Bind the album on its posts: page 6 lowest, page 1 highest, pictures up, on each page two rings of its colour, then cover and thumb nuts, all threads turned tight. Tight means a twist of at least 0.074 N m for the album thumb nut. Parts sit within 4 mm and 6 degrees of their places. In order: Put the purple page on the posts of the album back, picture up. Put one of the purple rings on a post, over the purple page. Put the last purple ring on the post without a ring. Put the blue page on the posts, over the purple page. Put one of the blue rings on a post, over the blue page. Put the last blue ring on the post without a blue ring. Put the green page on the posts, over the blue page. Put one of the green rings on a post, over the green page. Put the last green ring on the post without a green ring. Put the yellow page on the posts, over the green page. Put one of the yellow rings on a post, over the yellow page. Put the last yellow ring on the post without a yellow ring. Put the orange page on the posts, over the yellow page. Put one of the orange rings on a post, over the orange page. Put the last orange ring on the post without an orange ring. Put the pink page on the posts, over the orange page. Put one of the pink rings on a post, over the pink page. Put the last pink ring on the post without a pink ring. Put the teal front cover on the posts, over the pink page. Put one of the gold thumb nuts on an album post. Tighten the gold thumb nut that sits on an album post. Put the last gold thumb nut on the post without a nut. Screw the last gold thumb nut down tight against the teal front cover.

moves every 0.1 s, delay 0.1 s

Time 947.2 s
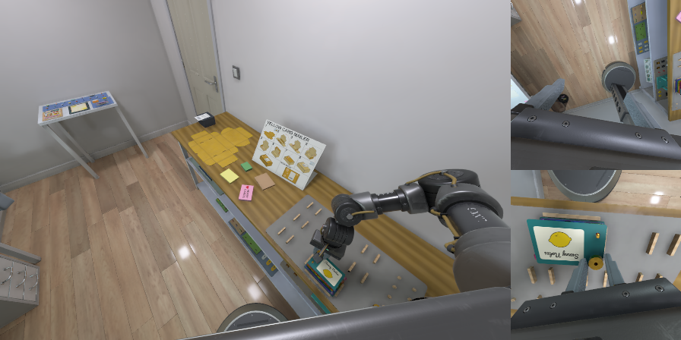C546 R562685311500600500416500555031e615584314 L370565292500600500599500511110e362485230 E493546

hold
hold
hold
R500500499500523500500
R500500499500546500500
R500500500500557500500
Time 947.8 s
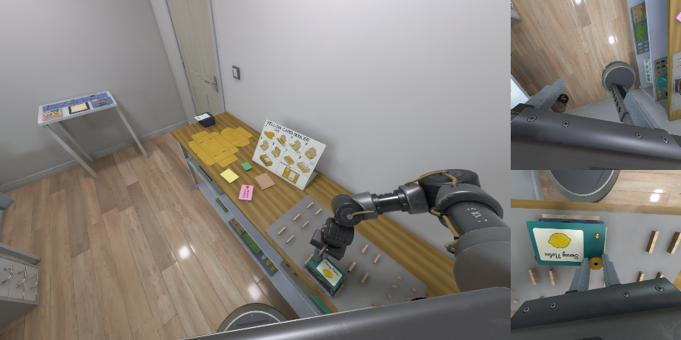C546 R562685311500600500430500571022e616585313 L370565292500600500599500511110e362485230 E493546

R500500500500558500500
R500500500500557500500
R500500500500558500500e501503498
R500500500500557500500
R500500500500558500500
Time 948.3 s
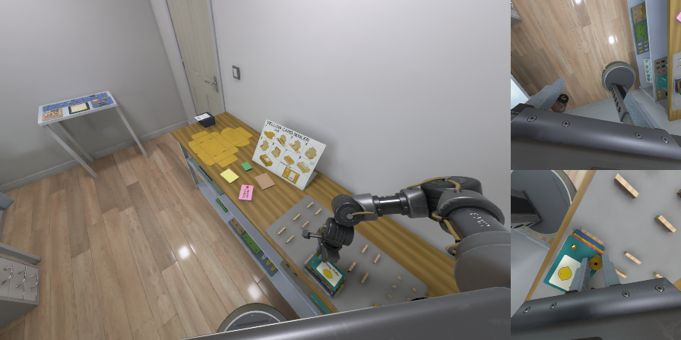C546 R562685311500600500526500597022e617587311 L370565292500600500599500511110e362485230 E493546

R500500500500557500500
R500500500500558500500
R500500499500557500500
R500500499500558500500e501502498
R500500499500557500500
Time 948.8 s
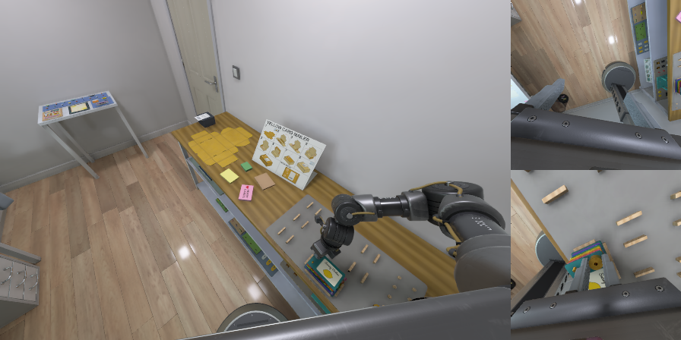C546 R562685311500600500596500527022e618590308 L370564292500600500599500511110e362485230 E493546

R500500499500557500500
R500500499500558500500
R500500500500557500500
R500500500500556500500
R500500500500558500500e501502498
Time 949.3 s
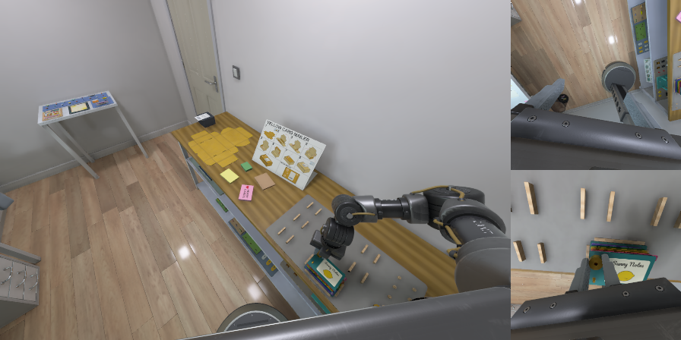C546 R562685311500600500572500431022e618592306 L370564292500600500599500511110e362485230 E493546

R500500500500557500500
R499500500500558500500
R499500500500557500500
R500500500500557500500
R500500500500557500500
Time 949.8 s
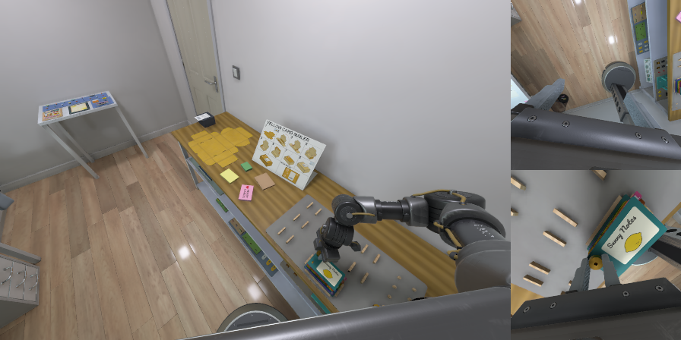C546 R562686311500600500467500406022e618595305 L370565292500600500599500511110e362485230 E493546

R500500500500557500500e501502498
R500500500500558500500
R500500500500557500500
R500500500500558500500
R500500500500554500508
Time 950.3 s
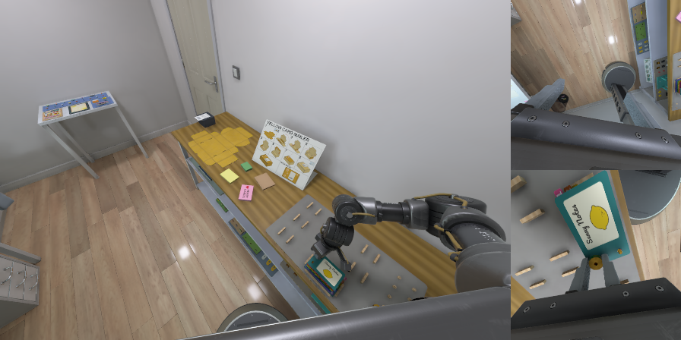C546 R562686311500600500405500470022e619597303 L370565292500600500599500511110e362485230 E493546

R500500500500534500500
hold
R500500500500502500500
R500500500500496500500
R500500500500478500500e500496504
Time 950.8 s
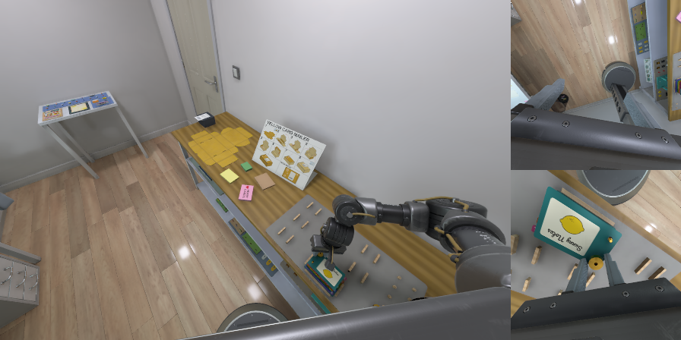C546 R562686311500600500401500510030e619597302 L370565292500600500599500511110e362485230 E493546

R500500500500458500500
R500500500500448500500
R500500499500446500500
R500499500500445500500
R500499500500445500500e499494504
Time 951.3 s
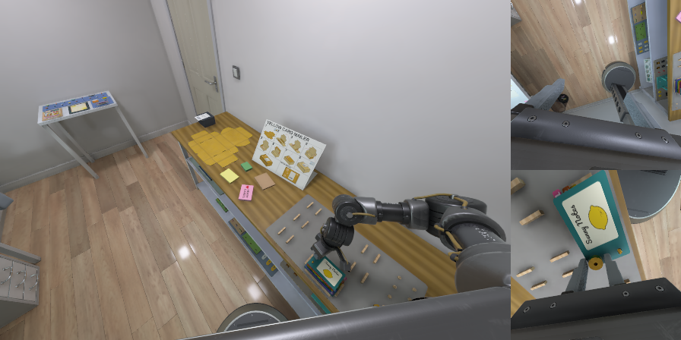C546 R562685311500600500423500437030e619595304 L370564292500600500599500511110e362485230 E493546

R500500500500445500500
R500501500500446500500
R500500500500446500500
R500500500500445500500
R500500500500444500500e499495505
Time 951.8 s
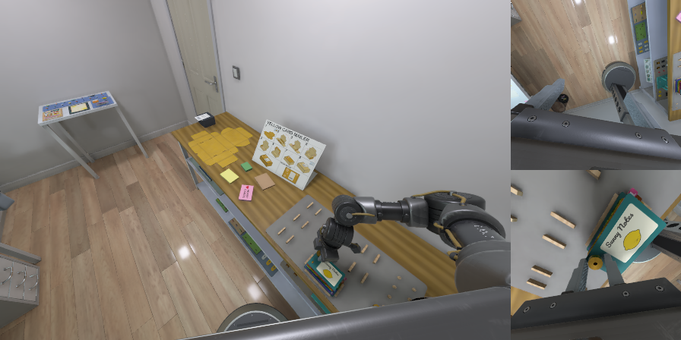C546 R562686311500600500511500401030e618594305 L370565292500600500599500511110e362486230 E493546

R500500500500445500500
R500499500500446500500
R500500499500446500500
R500500500500445500500e499494505
R500500500500445500500
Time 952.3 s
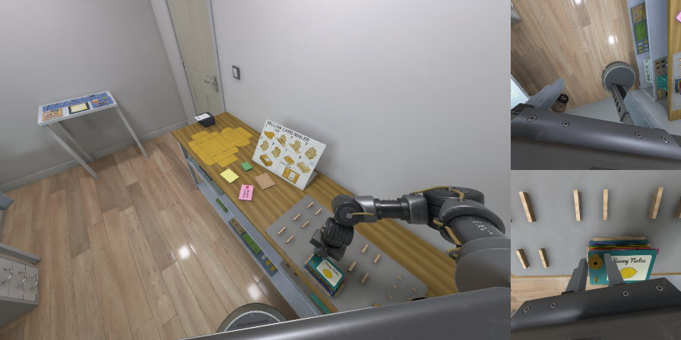C546 R562686311500600500589500455030e618591308 L370565292500600500599500511110e362485230 E493546

R500500500500446500500
R500500500500445500500
R500500500500446500500
R500499500500445500500
R500499500500445500500e500493505
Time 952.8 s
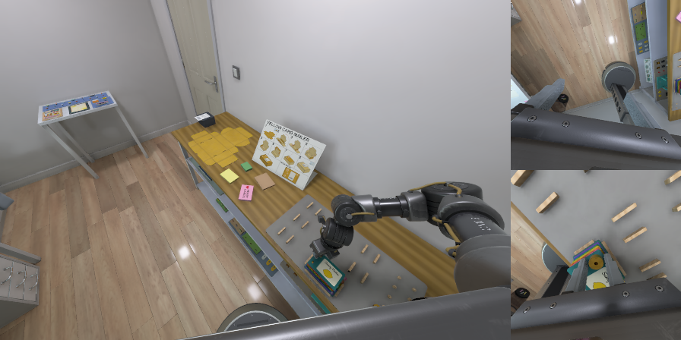C546 R562686311500600500587500550030e617589309 L370565292500600500599500511110e362485230 E493546

R500500500500445500500
R500500500500445500500
R500500500500446500500
R501500500499446500500
R500500500499445500500
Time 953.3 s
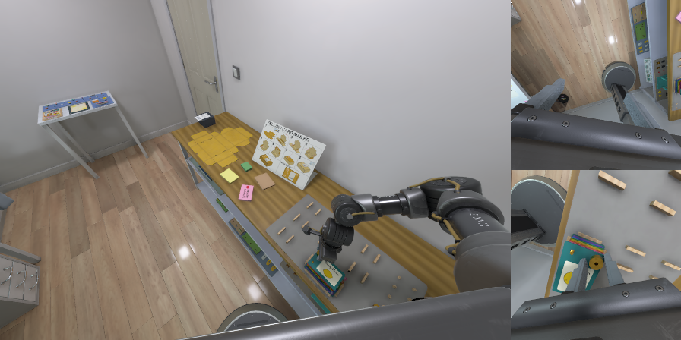C546 R562686311500600500506500600030e616587311 L370564292500600500599500511110e362485230 E493546

R500500500500446500500e498494505
R500500500500448500500
R500500500500467500500
hold
hold
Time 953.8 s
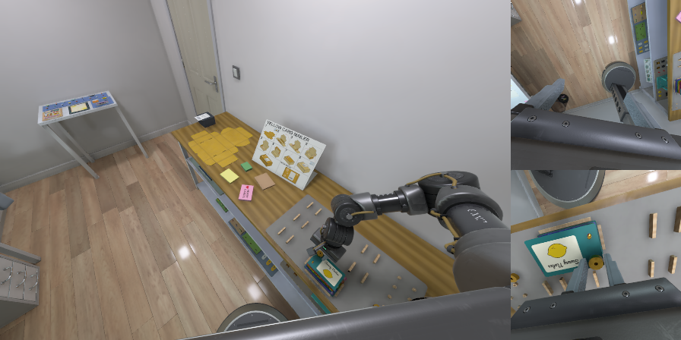C546 R562686311500600500434500575030e615585313 L370565292500600500599500511110e362485230 E493546

R500500500500500500490
hold
hold
hold
hold
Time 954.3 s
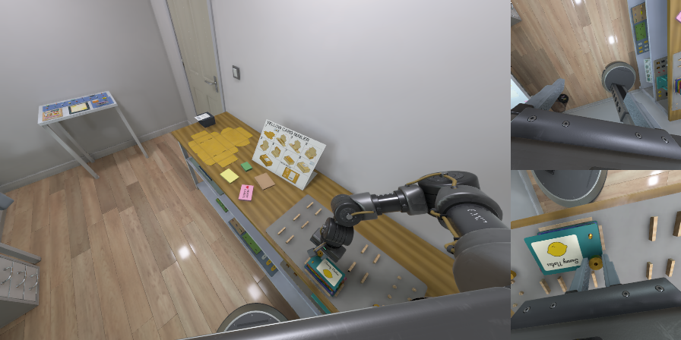C546 R562686311500600500433500574022e615585313 L370564292500600500599500511110e362485230 E493546

hold
R500500500500522500500
R500500500500544500500
R500500500500554500500
R500500499500554500500e502503497
R500500499500555500500
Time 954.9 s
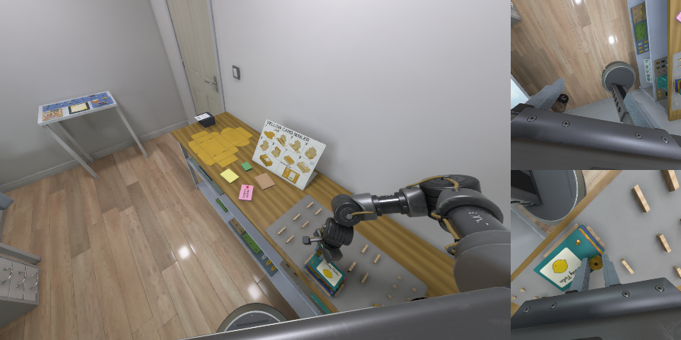C546 R562686311500600500497500600022e616587311 L370564292500600500599500511110e362485230 E493546

R500500499500555500500
R500500500500554500500
R501500500500555500500
R501500500500555500500e502502497
R500500500500555500500
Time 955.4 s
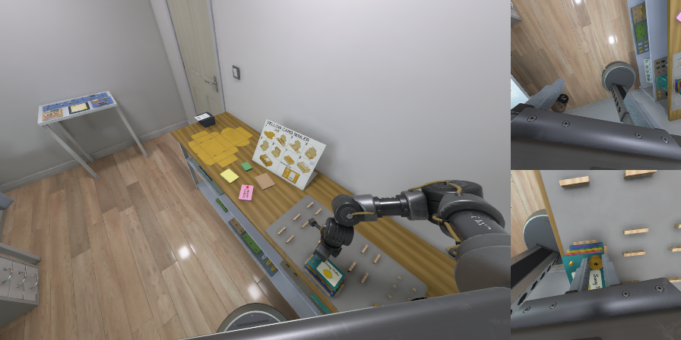C546 R562686311500600500582500557022e617589309 L370565292500600500599500511110e362485230 E493546

R500500500500555500500
R500500499500555500500
R500500499500554500500
R500500499500555500500e500503498
R500500500500555500500
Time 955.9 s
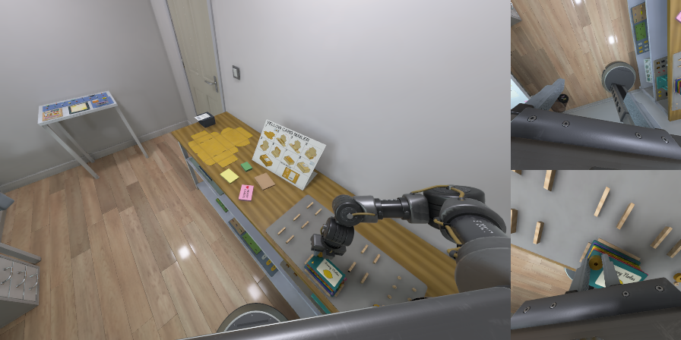C546 R562686311500600500593500463022e618591307 L370565292500600500599500511110e362485230 E493546

R499500500500555500500
R499500500500554500500
R500500500500554500500
R500500500500554500500
R500500500500555500500e501502498
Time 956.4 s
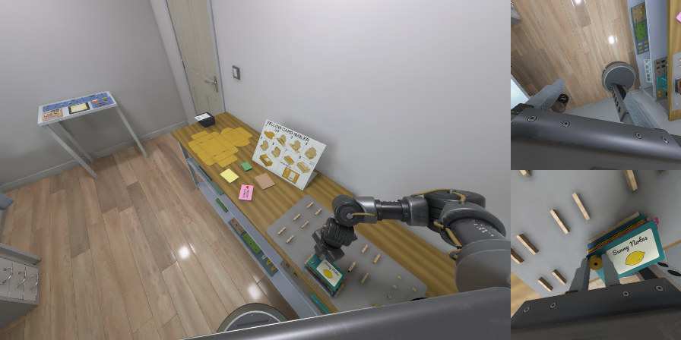C546 R562686311500600500520500402022e618594305 L370565292500600500599500511110e362485230 E493546

R500500500500555500500
R500500500500554500500
R500500500500555500500
R500500500500555500500
R500500500500555500500e501502498
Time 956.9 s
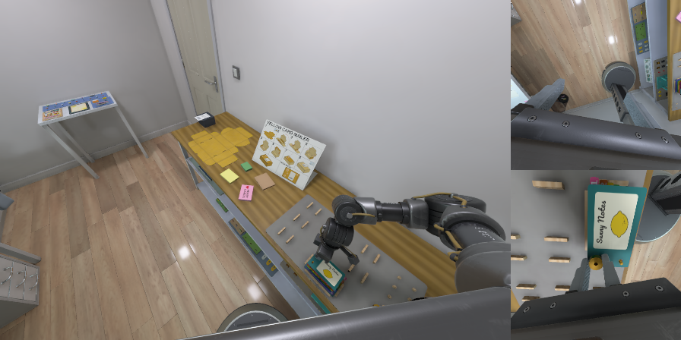C546 R562686311500600500429500430022e619596303 L370565292500600500599500511110e362485230 E493546

R500500500500555500500
R500500500500555500500
R500500500500551500508
R500500500500533500500
R500500500500513500500
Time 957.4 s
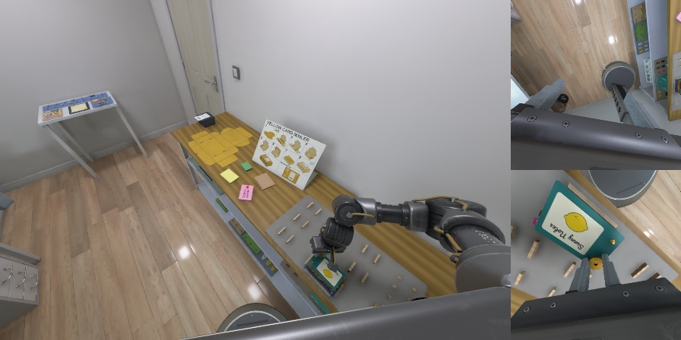C546 R562686311500600500400500509030e619598302 L370565292500600500599500511110e362485230 E493546

hold
R499500500500496500500
R499499500500477500500
R500499500500456500500e501494504
R500500500500445500500
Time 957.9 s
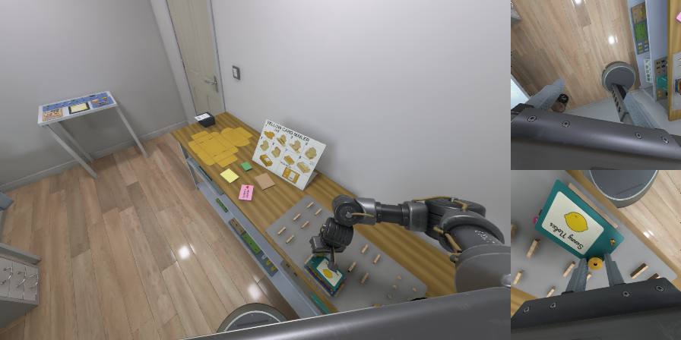C546 R562686311500600500402500480030e619597303 L370565292500600500599500511110e362485230 E493546

R501500499500442500500
R500500499500442500500
R500500500500442500500
R500500500500443500500e499495505
R500500500500442500500
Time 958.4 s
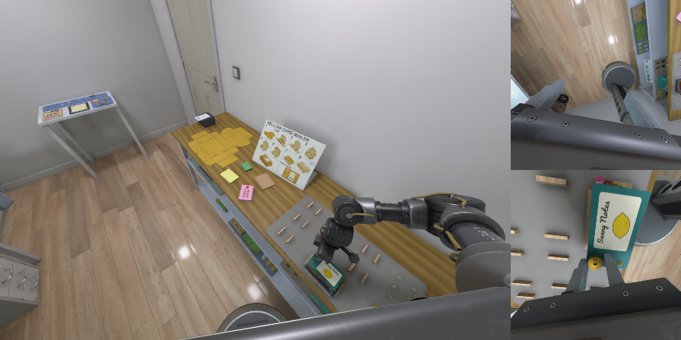C546 R562686311500600500478500402030e618595304 L370565292500600500599500511110e362485230 E493546

R500500500500442500500
R500500500500442500500
R500500500500442500500e499494505
R500499500500446500500
R500499500500466500500
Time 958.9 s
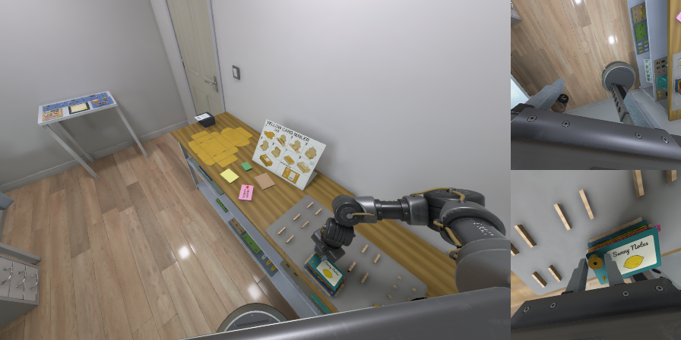C546 R562686311500600500570500428030e618592307 L370564292500600500599500511110e362485230 E493546

hold
R500500500500498500500
R500500500500500500490
hold
hold
hold
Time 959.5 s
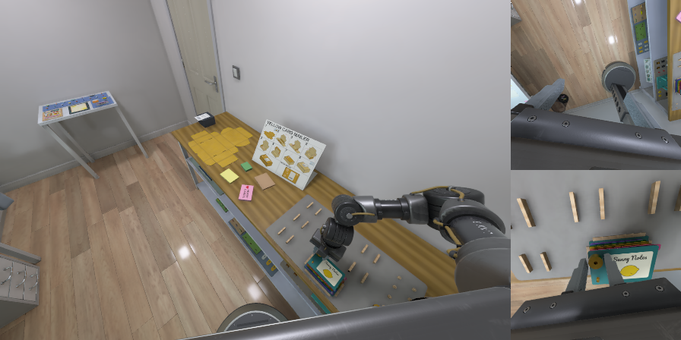C546 R562686311500600500573500432023e618592307 L370564292500600500599500511110e362485230 E493546

hold
hold
R500500500500520500497
R500500500500540500500
R500500500500550500500
R500500500500550500500
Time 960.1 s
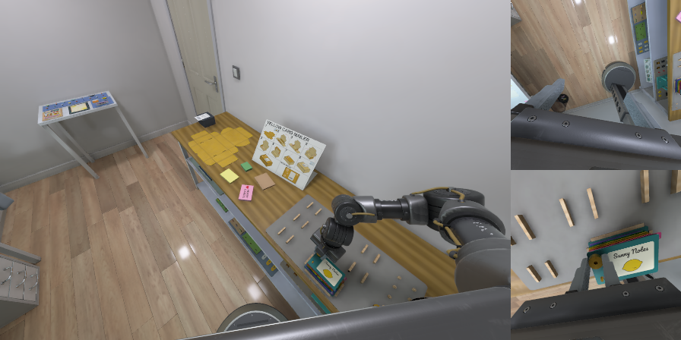C546 R562686311500600500544500410022e618593306 L370565292500600500599500511110e362485230 E493546

R501500499500550500500e501502498
R501500499500550500500
R500500499500550500500
R500500500500550500500
R500500500500550500500
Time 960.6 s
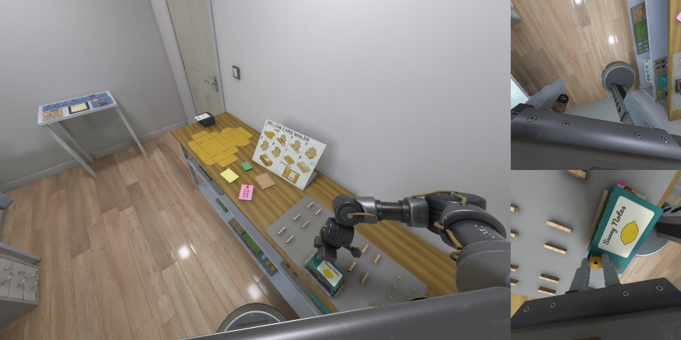C546 R562686311500600500456500410022e619595304 L370564292500600500599500511110e362485230 E493546

R500500500500550500500
R500500499500550500500e500502498
R500500499500550500500
R500500499500550500500
R500500499500546500508
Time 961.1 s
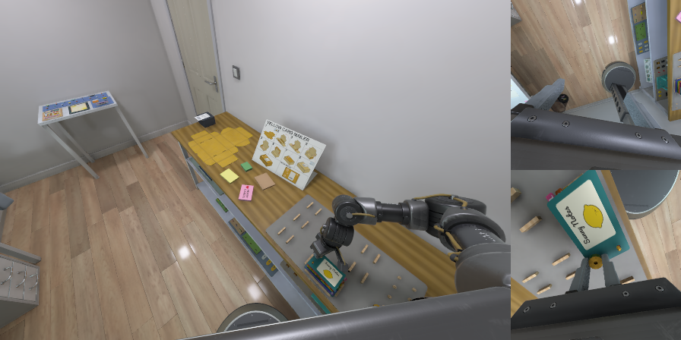C546 R562686311500600500402500479022e619597302 L370565292500600500599500511110e362485230 E493546

R500500499500530500500
hold
hold
R500500501500496500500
R500500501500477500500
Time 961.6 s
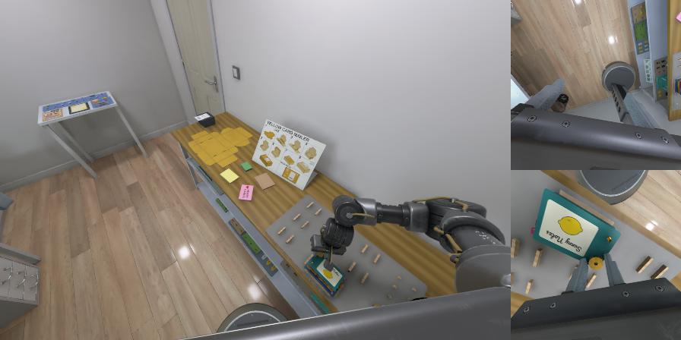C546 R562686311500600500401500514030e619598302 L370565292500600500599500511110e362485230 E493546

R500500500500456500500e500495504
R500500500500445500500
R500500500500442500500
R500500500500442500500
R500500500500443500500
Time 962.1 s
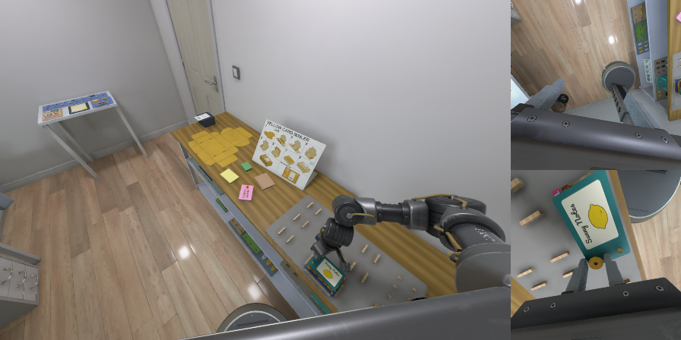C546 R562686311500600500423500436030e619596304 L370565292500600500599500511110e362485230 E493546

R500500500500443500500e499494505
R500500499500442500500
R500500500500443500500
R500500500500442500500
R500500500500443500500
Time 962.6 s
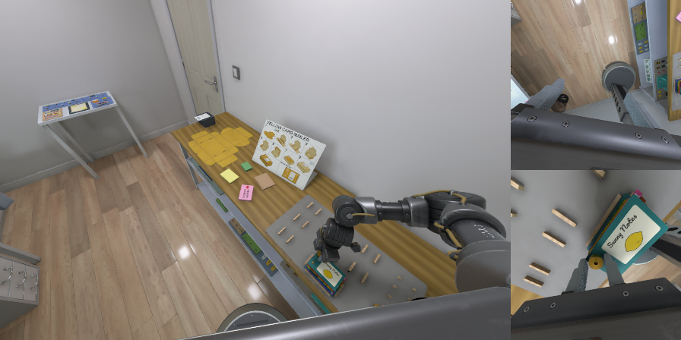C546 R562686311500600500516500401030e619593305 L370565292500600500599500511110e362485230 E493546

R500499500500446500500
R500500500500466500500e498495505
R500500500500487500500
R500500500500498500500
R500500500500500500490
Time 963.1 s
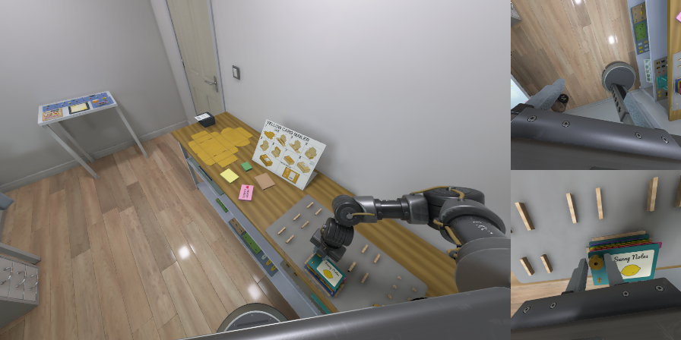C546 R562686311500600500571500429030e618592307 L370564292500600500599500511110e362485230 E493546

hold
hold
hold
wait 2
R500500500500523500500
R500500500500546500500
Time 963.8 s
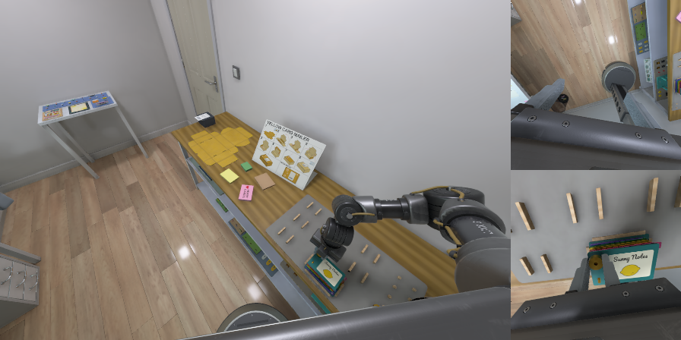C546 R562686311500600500568500427023e618592307 L370564292500600500599500511110e362485230 E493546

R500500500500556500497
R500500500500493500500
hold
R500500500500483500495
hold
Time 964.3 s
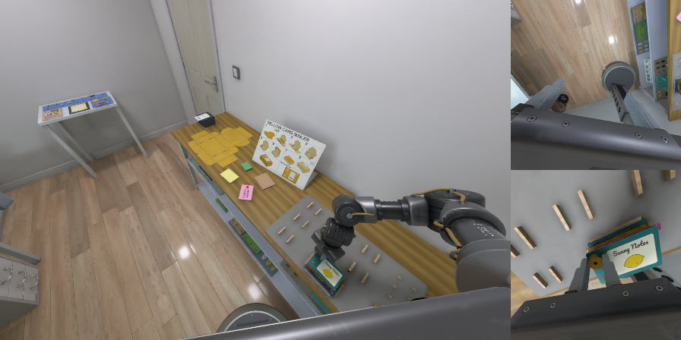C546 R562686311500600500550500414024e618593306 L370564292500600500599500511110e362485230 E493546

hold
R500500500500507500500
R500500500500514500500
R500500500500518500500
R500500500500518500500
